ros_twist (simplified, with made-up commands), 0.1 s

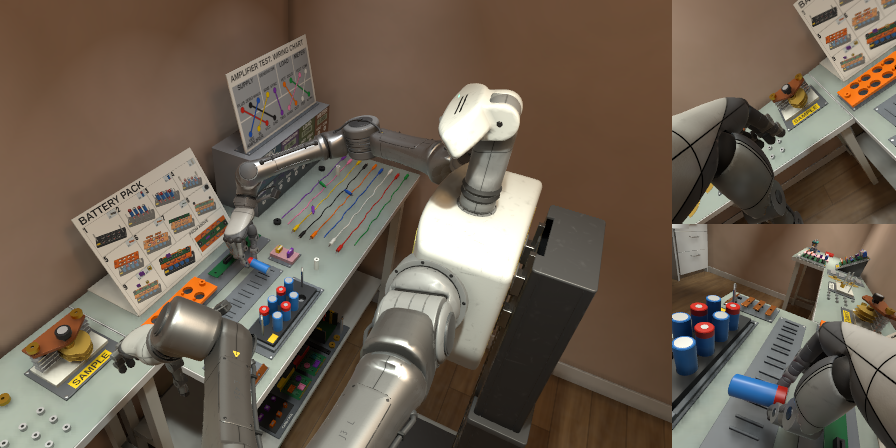R 618 -79 67, -32 7 -94, 1 100 7, 8, tips 16 33 134, 17 68 136, 7 48 72, -11 45 63. L 464 401 247, 0 0 -100, -100 0 0, 104, tips 9 10 133, 25 -112 135, 7 -113 135, -11 -113 131. Base. Camera -19 739 1013, 33 -71 -62, -89 -46 5

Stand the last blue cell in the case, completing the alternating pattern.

right_twist: {linear: {x: -0.029, y: 0.006, z: 0.139}, angular: {x: 0.34, y: -0.51, z: 0.36}}
right_gripper: {position: 0.000}
right_thumb: {thumb_x: 0.000, thumb_y: 0.000, thumb_z: 0.000}
right_index: {index_x: 0.000, index_y: 0.000, index_z: 0.000}
right_middle: {middle_x: 0.000, middle_y: 0.000, middle_z: -0.010}
right_ring: {ring_x: 0.000, ring_y: 0.000, ring_z: 0.000}
left_twist: {linear: {x: 0.000, y: 0.000, z: 0.000}, angular: {x: 0.00, y: 0.00, z: 0.00}}
left_gripper: {position: 0.104}
left_thumb: {thumb_x: 0.000, thumb_y: 0.000, thumb_z: 0.000}
left_index: {index_x: 0.000, index_y: 0.000, index_z: 0.000}
left_middle: {middle_x: 0.000, middle_y: 0.000, middle_z: 0.000}
left_ring: {ring_x: 0.000, ring_y: 0.000, ring_z: 0.000}
cmd_vel: {linear: {x: 0.000, y: 0.000}, angular: {z: 0.00}}
